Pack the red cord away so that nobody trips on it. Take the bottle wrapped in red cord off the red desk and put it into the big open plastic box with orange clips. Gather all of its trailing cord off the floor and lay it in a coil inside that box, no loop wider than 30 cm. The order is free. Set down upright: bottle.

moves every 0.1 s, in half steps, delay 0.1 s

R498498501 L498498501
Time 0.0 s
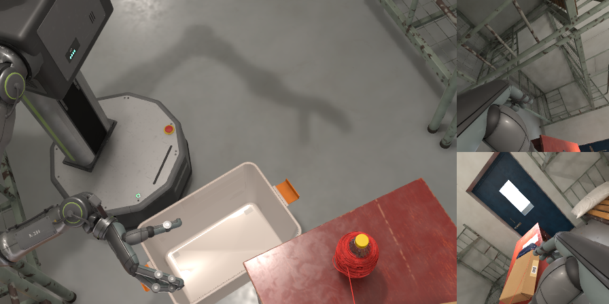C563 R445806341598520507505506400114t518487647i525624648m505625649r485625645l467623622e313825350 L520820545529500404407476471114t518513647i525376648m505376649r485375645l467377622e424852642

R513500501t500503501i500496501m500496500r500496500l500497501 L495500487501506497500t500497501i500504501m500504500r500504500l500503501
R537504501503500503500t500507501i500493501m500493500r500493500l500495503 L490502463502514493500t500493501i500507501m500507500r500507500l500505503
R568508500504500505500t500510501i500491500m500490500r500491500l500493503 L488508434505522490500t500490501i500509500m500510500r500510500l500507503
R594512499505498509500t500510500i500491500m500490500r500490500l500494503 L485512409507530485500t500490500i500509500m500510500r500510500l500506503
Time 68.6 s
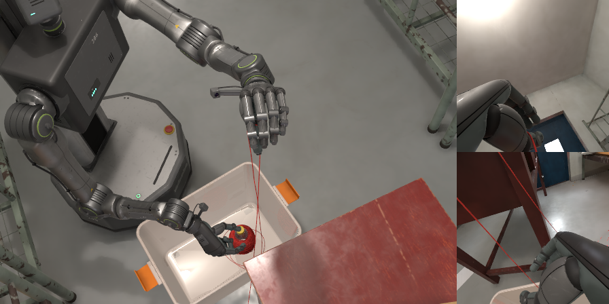C563 R469950396571563531523521405022t518528648i518584649m508552589r488548579l475547571e346939429 L494750378508510401496599510013t517460648i525429649m505428649r485428645l467425630e452814494

R507348497491512493500
R507348497491512493500
R507348497491512493500
R507348497491512493500
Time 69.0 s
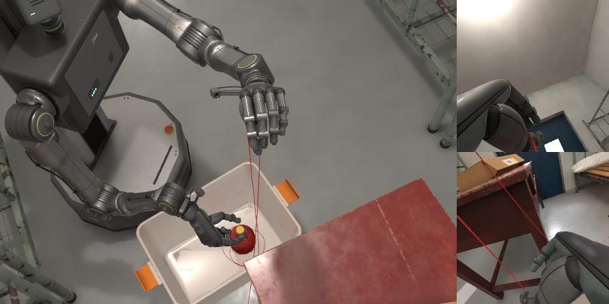C563 R470926395575562522517515403022t518528648i518584649m508552589r488548579l475547571e355936427 L494750378508510401496599510013t517460648i525429649m505428649r485428645l467425630e452814494

R507348497491512493500
R506348498491512493500
R506348498491512493500
R506350498491512493500
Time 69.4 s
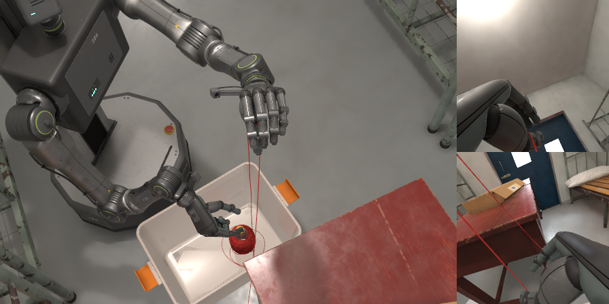C563 R472902394579560514510509401022t518528648i518584649m508552589r488548579l475547571e369931422 L494750378508510401496599510013t517460648i525429649m505428649r485428645l467425630e452814494

R507352497491510493500
R506360500491510493500
R506372500492510495500
R504388500493510494500
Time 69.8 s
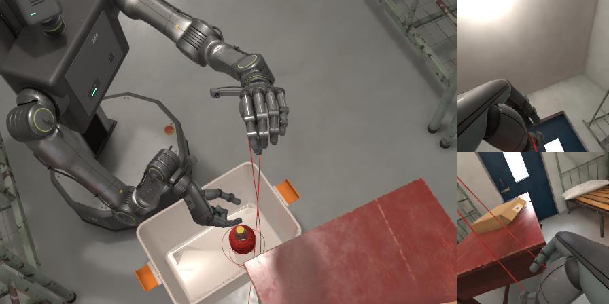C563 R473878393582557506504504400022t518528648i518584649m508552589r488548579l475547571e385921416 L494750378508510401496599510013t517460648i525429649m505428649r485428645l467425630e452814494

R504408499494508496500
R502438499
hold
hold
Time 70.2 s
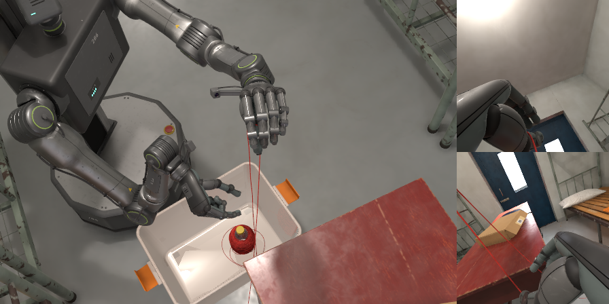C563 R474862392584555500500501400022t518528648i518584649m508552589r488548579l475547571e396911413 L494749379508510401496599510013t517460648i525429649m505428649r485428645l467425630e452814494

hold
hold
hold
hold
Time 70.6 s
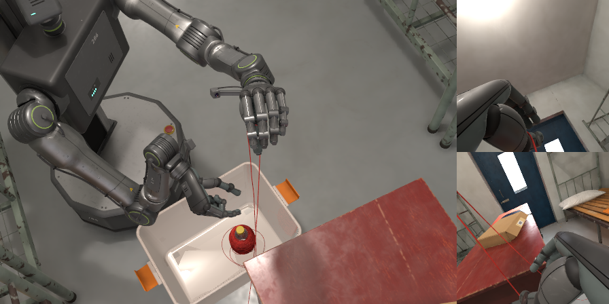C563 R474861392584555500499501400022t518528648i518584649m508552589r488548579l475547571e397910412 L494749378508510401496599510013t517460648i525429649m505428649r485428645l467425630e452814494

hold
hold
hold
hold
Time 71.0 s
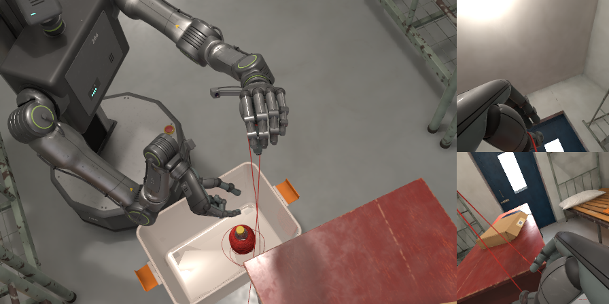C563 R474861392584555500499501400022t518528648i518584649m508552589r488548579l475547571e397910412 L494749378508510401496599510013t517460648i525429649m505428649r485428645l467425630e452814494

hold
hold
hold
hold
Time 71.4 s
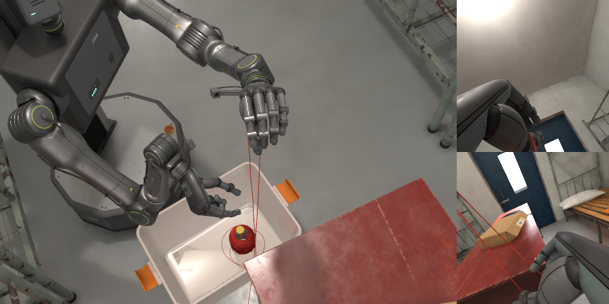C563 R474861392584555500499501400022t518528648i518584649m508552589r488548579l475547571e397910412 L494749378508510401496599510013t517460648i525429649m505428649r485428645l467425630e452814494

hold
hold
hold
hold
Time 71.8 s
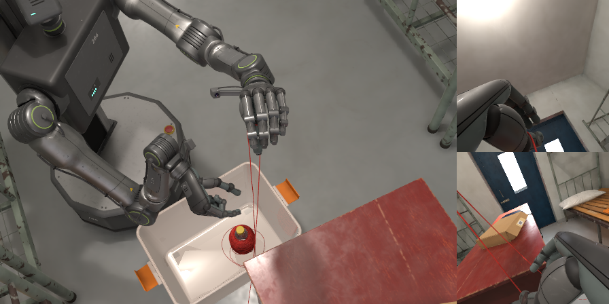C563 R474861392584555500499501400022t518528648i518584649m508552589r488548579l475547571e397910412 L494749378508510401496599510013t517460648i525429649m505428649r485428645l467425630e452814494

hold
hold
hold
hold
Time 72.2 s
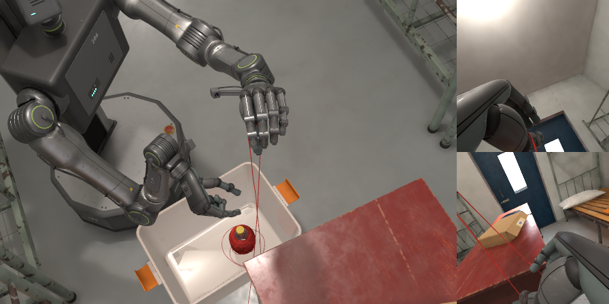C563 R474861392584555500499501400022t518528648i518584649m508552589r488548579l475547571e397910412 L494749378508510401496599510013t517460648i525429649m505428649r485428645l467425630e452814494

hold
hold
hold
hold
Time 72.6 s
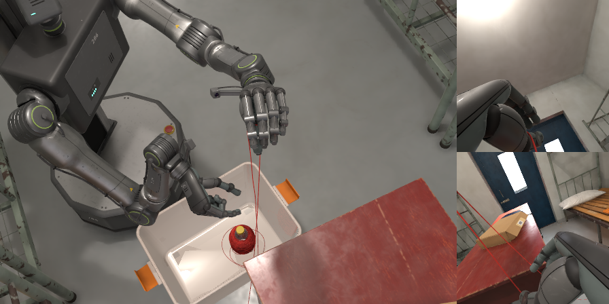C563 R474861392584555500499501400022t518528648i518584649m508552589r488548579l475547571e397910412 L494749378508510401496599510013t517460648i525429649m505428649r485428645l467425630e452814494

hold
hold
hold
hold
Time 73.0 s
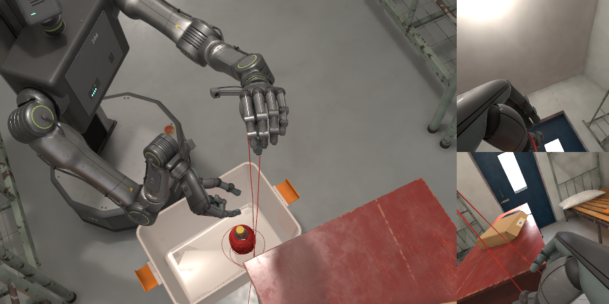C563 R474861392584555500499501400022t518528648i518584649m508552589r488548579l475547571e397910412 L494749378508510401496599510013t517460648i525429649m505428649r485428645l467425630e452814494

hold
hold
hold
hold
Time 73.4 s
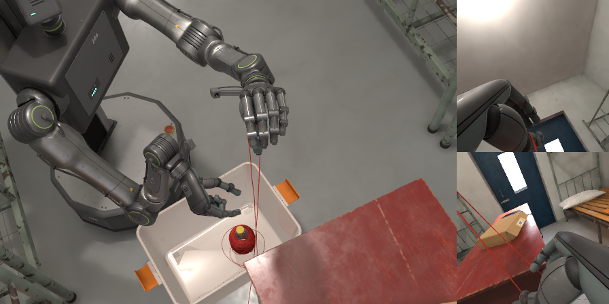C563 R474861392584555500499501400022t518528648i518584649m508552589r488548579l475547571e397910412 L494749378508510401496599510013t517460648i525429649m505428649r485428645l467425630e452814494

hold
hold
hold
hold
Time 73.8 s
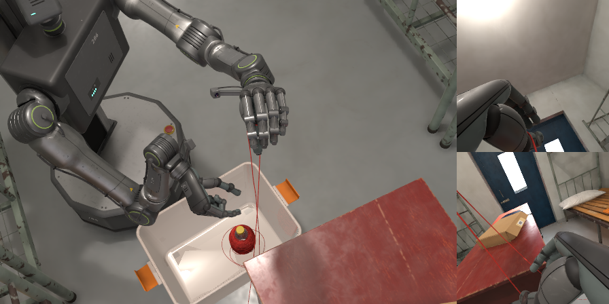C563 R474861392584555500499501400022t518528648i518584649m508552589r488548579l475547571e397910412 L494749378508510401496599510013t517460648i525429649m505428649r485428645l467425630e452814494

hold
hold
hold
hold
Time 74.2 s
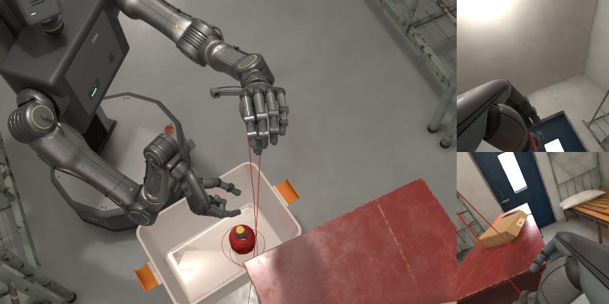C563 R474861392584555500499501400022t518528648i518584649m508552589r488548579l475547571e397910412 L494749378508510401496599510013t517460648i525429649m505428649r485428645l467425630e452814494

hold
hold
hold
hold
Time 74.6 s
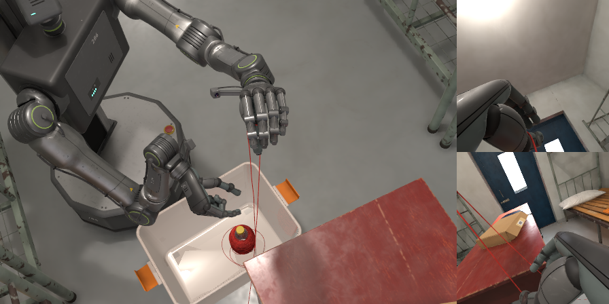C563 R474861392584555500499501400022t518528648i518584649m508552589r488548579l475547571e397910412 L494749378508510401496599510013t517460648i525429649m505428649r485428645l467425630e452814494

hold
hold
hold
hold
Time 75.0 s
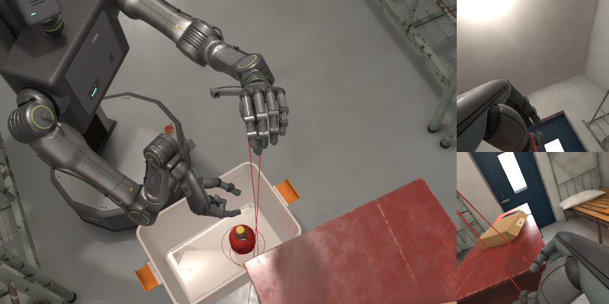C563 R474861392584555500499501400022t518528648i518584649m508552589r488548579l475547571e397910412 L494749378508510401496599510013t517460648i525429649m505428649r485428645l467425630e452814494

hold
hold
hold
hold
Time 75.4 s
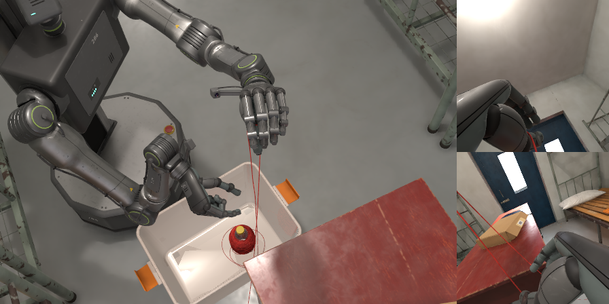C563 R474861392584555500499501400022t518528648i518584649m508552589r488548579l475547571e397910412 L494749378508510401496599510013t517460648i525429649m505428649r485428645l467425630e452814494

hold
hold
hold
hold
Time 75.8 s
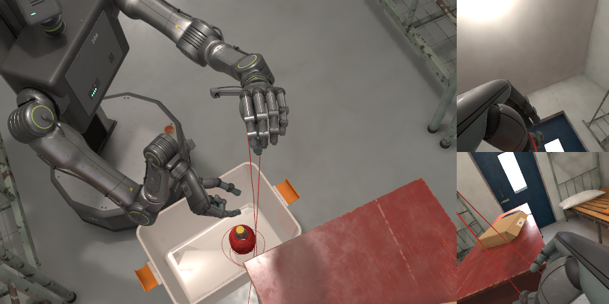C563 R474861392584555500499501400022t518528648i518584649m508552589r488548579l475547571e397910412 L494749378508510401496599510013t517460648i525429649m505428649r485428645l467425630e452814494

hold
R521498505t500503500i500496500
R545496507t500505500i500494500
R563496508i500494500
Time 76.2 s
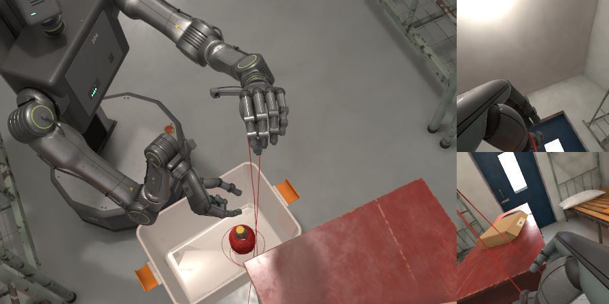C563 R475861392584555500499501400020t518529648i518582650m508552589r488548579l475547571e397910413 L494749378508510401496599510013t517460648i525429649m505428649r485428645l467425630e452814494

R565496508t500504500i500494500
R547498506t500504500i500494500
Rt500504500i500494500
Rt500504500i501493500
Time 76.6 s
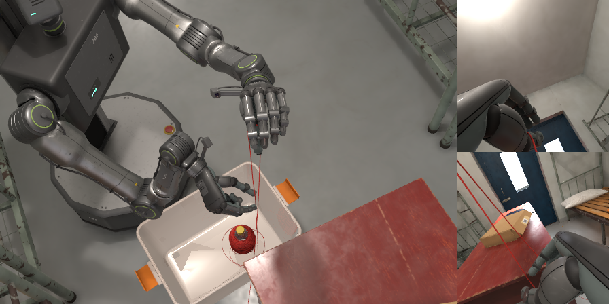C563 R485861393584555500499501400010t518535648i518574650m508552589r488548579l475547571e402908417 L494750378508510401496599510013t517460648i525429649m505428649r485428645l467425630e452814494

Rt500504500i501493500
R499496503t500504500i501493500
Rt500504500i501493500
Rt500504500i501494499
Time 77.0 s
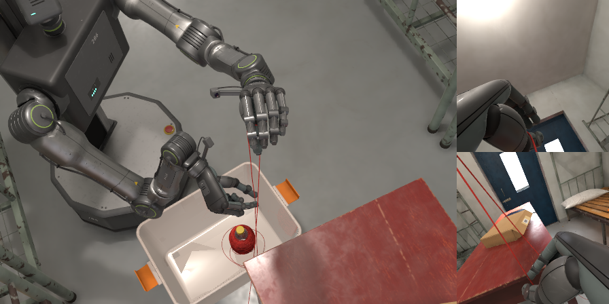C563 R486861393584555500499501400001t518540648i519565650m508552589r488548579l475547571e402908417 L494749378508510401496599510013t517460648i525429649m505428649r485428645l467425630e452814494

Rt500505500
Rt500505500
R500498504t500505500i500497499
R499498515502496499500t499505500
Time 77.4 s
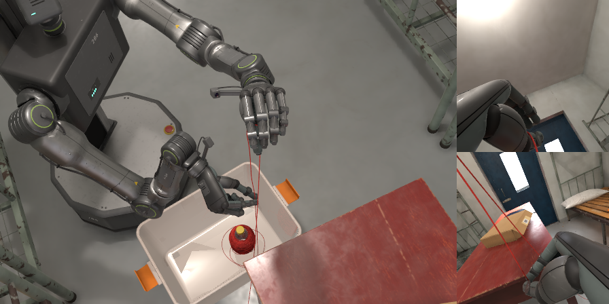C563 R486861393584555500499501400000t518545648i520561649m508552589r488548579l475547571e402908417 L494749378508510401496599510013t517460648i525429649m505428649r485428645l467425630e452814494

R500502530504490500500t500506500
R500504551509480501500t500507499
R502508568511474500500t500508499
R502510580513470501500t501509497i501494498m500500499 Lt501500500
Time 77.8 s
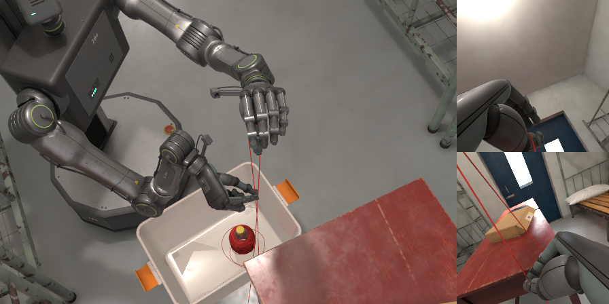C563 R486862398583555507506504400000t518548649i520562650m508552589r488548579l475547571e402908418 L494749378508510401496599510013t517460648i525429649m505428649r485428645l467425630e452814494

R502510580513470501500t502521492i503481493m500500497r500500497l500500498
R501506559510476503500t504532485i506469485m500500496r500500496l501500497
Rt504534483i507467483m500500496
Ri507467483m500500496r500500496l501501497
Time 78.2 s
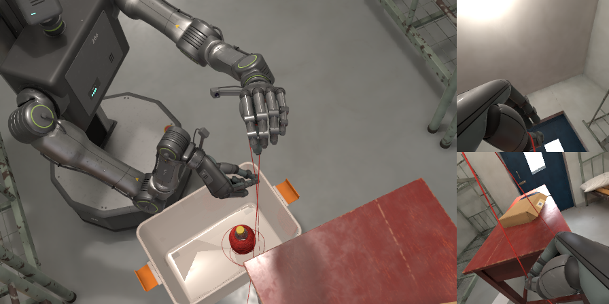C563 R486863410581554523520510403000t517550648i520561649m508552585r488548576l475547568e402909422 L494749379508510401496599510014t518460648i525429649m505428649r485428645l467425630e452814494

R500498504m500500496l501501497
Rm500500496r500500497l501501497
Rm500500496r500501497l500500497
Rm500500496r500501497l500500497 Lt500499500
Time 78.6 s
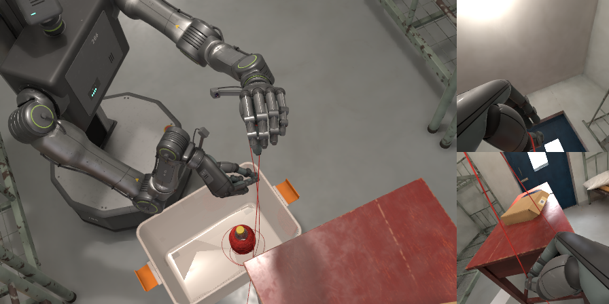C563 R486864411580555524522511403000t517550648i520561649m508552580r489548572l475548565e402909421 L494750378508510401496599510014t518460648i525429649m505428649r485428645l467425630e452814494

Rm500500497r500501497
Rm500501497r499501497l500501498
Rr499501498 Lt499500500
Rm500501499r499502499l500501499
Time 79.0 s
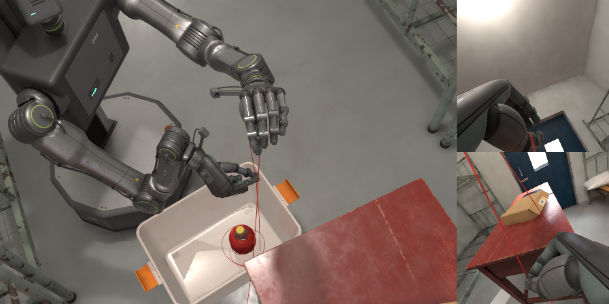C563 R486864411580555524522511403000t517550648i520561649m508553575r488549568l475548561e402909421 L494749378508510401496599510013t518459648i525429649m505428649r485428645l467425630e452814494

Rr500502499l500501499
hold
hold
R499506515502496499500
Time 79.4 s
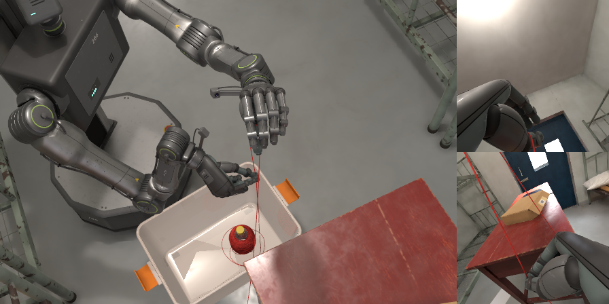C563 R486864411580555524522511403000t517550648i520561649m508553575r488551567l474550560e402909421 L494749378508510401496599510013t517460648i525429649m505428649r485428645l467425630e452814494

R503518535506490500500
R505536560511482500500
R509554580514474503500
R505572592517468504500
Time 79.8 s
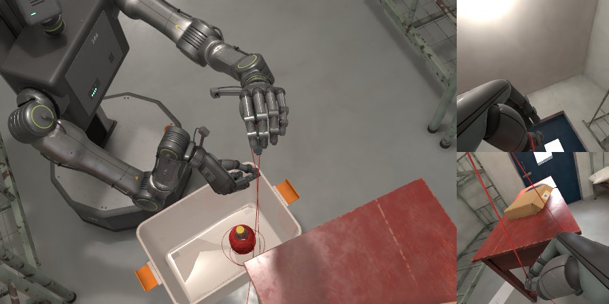C563 R487867417578554531528515405000t517550648i520561649m508553575r488551567l474550560e401911424 L494749378508510401496599510013t517460648i525429649m505428649r485428645l467425630e452814494

R497584599517464506500 Lt501501500
R482592601518464508500
R467594600519464510500
R451596591518466513500
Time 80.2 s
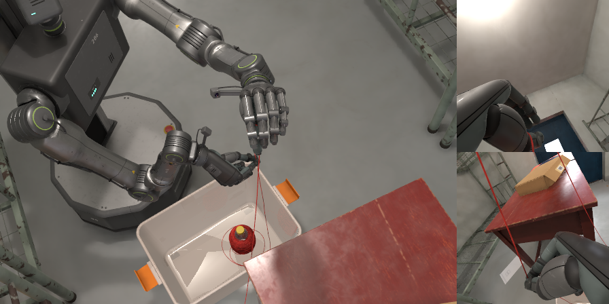C563 R486881434568553551545525414000t517550648i520561649m508553575r488551567l474550560e395919435 L494749378508510401496599510014t518461648i525429649m505428649r485428645l467425630e452814494

R437596582516468513500 Lt500499500
R423596567512472515500
R411598553509474514500
R402596535508476514500
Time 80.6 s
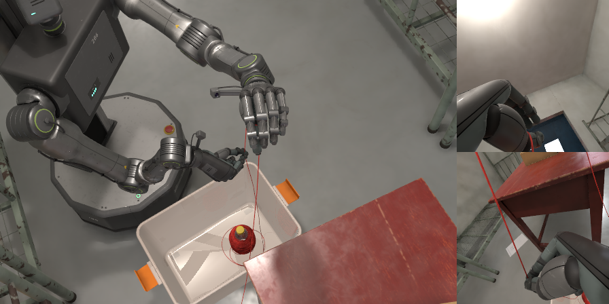C563 R475897447555552566556535425000t517550648i520561649m508553575r488551567l474550560e383928446 L494749379508510401496599510014t518460648i525429649m505428649r485428645l467425630e452814494

R396598518508478514500
R394598497506482515500
R394598480503484514500 Lt499499500
R400598461500488513500
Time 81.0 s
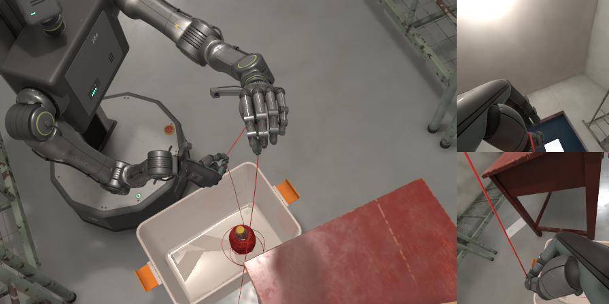C563 R458914450543553573561543433000t517550648i520561649m508553575r488551567l474550560e365936449 L494749379508510401496599510013t518460648i525429649m505428649r485428645l467425630e452814494

R409598445500492511500
R420598430498496511500
R432596416497500510500
R450596408495502508500
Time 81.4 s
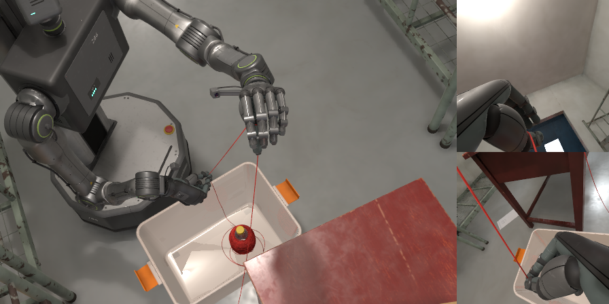C563 R443930441536556575561546436000t517550648i520561649m508553575r488551567l474550560e344940437 L494749379508510401496599510013t517459648i525429649m505428649r485428645l467425630e452814494

R466596399493506505500
R487596396493510503500
R504596396493514503500 Lt500500499
R522596400492516501500
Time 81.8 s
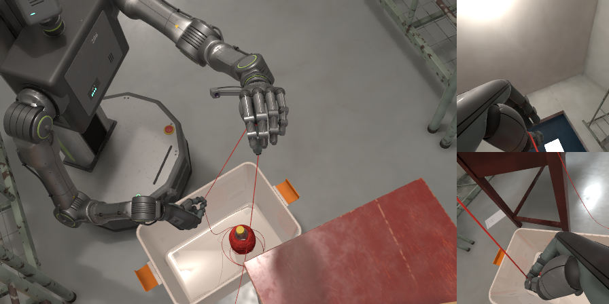C563 R438946424537559572558546433000t517550648i520561649m508553575r488551567l474550560e328939423 L494750378508510401496599510013t517459648i525429649m505428649r485428645l467425630e452814494

R539596406489518500500 Lt500501500
R558596416489520500500
R574596429489520498500
R587596446489522498500 Lt501500500
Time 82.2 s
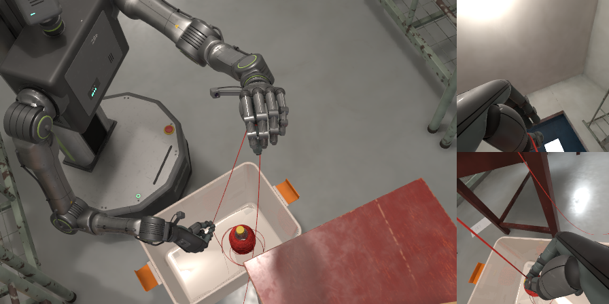C563 R445963408543562566551544426000t517550648i520561649m508553575r488551567l474550560e327937416 L494750378508510401496599510014t517460648i525429649m505428649r485428645l467425630e452814494

R595596462488522496500
R603594483490522495500
R604594499490522495500
R599588518490520495500 Lt500499500
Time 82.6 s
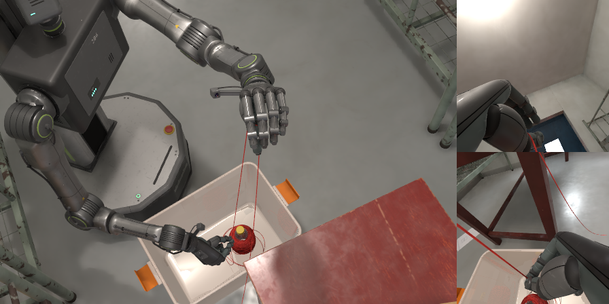C563 R461979401551564558543539419000t517550648i520561649m508553575r488551567l474550560e339938419 L494750378508510401496599510014t518460648i525429649m505428649r485428645l467425630e452814494

R589582533492518495500
R578570541492516495500
R566560544493512494500
R546542538493508494500
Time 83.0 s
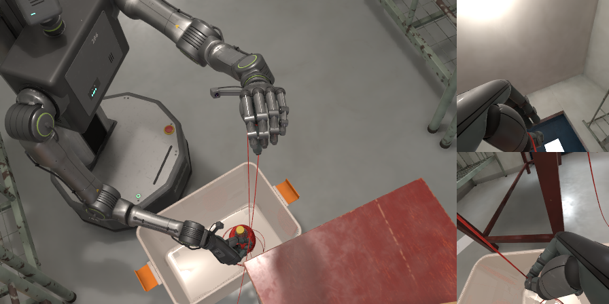C563 R475993404557564550537535414000t517550648i520561649m508553575r488551567l474550560e352937427 L494749379508510401496599510013t518460648i525429649m505428649r485428645l467425630e452814494

R527524526
hold
hold
R501498504500502500500
